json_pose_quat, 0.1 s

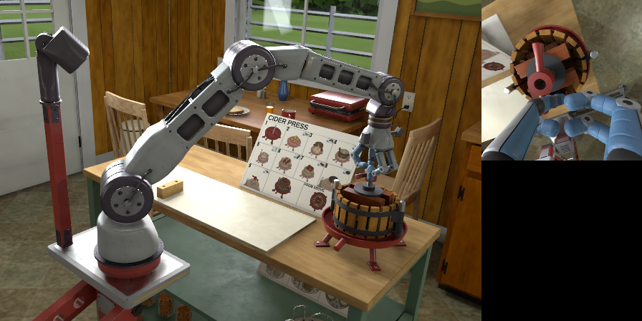R 842 -388 245, 0 0 -100, -36 -93 0, 0, tips 0 0 147, 18 12 109, -18 11 108, -18 -11 108. Base. Camera -370 -894 759, 73 59 -36, 64 -77 4
{"arm": {"position": [0.842, -0.388, 0.245], "rotation": [0.002, -0.983, 0.185, -0.002], "gripper": 0.000, "thumb": [0.000, 0.000, 0.147], "index": [0.018, 0.012, 0.109], "middle": [-0.018, 0.011, 0.108], "ring": [-0.018, -0.011, 0.108]}, "base": [0.000, 0.000, 0.000]}

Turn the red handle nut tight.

{"arm": {"position": [0.844, -0.356, 0.241], "rotation": [0.001, -0.983, 0.185, -0.002], "index": [0.018, 0.012, 0.108], "ring": [-0.018, -0.012, 0.108]}}
